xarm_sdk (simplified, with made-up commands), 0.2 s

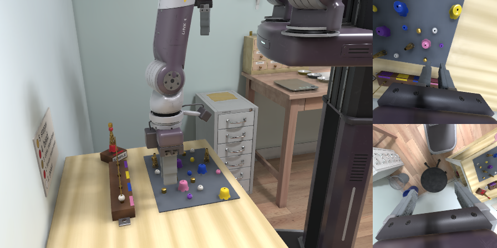R 321 -138 331, 0 0 -100, 0 100 0, 94. L 384 388 67, 1 0 -100, -33 94 0, 21. Base. Camera 285 980 431, 9 -92 -37, -100 -9 -2
right.set_servo_cartesian([321.3, -137.7, 330.5, -179.9, -0.1, 180.0])
right.set_gripper_position(850)
left.set_servo_cartesian([384.3, 388.4, 66.7, -179.9, 0.4, -160.7])
left.set_gripper_position(190)
base.move(0.0, 0.0, 0.0)

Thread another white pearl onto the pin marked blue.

right.set_servo_cartesian([321.6, -137.6, 330.5, -180.0, -0.1, 180.0])
left.set_servo_cartesian([345.3, 366.0, 66.7, -179.9, 0.1, -160.6])
base.move(-0.2, 0.0, 0.0)
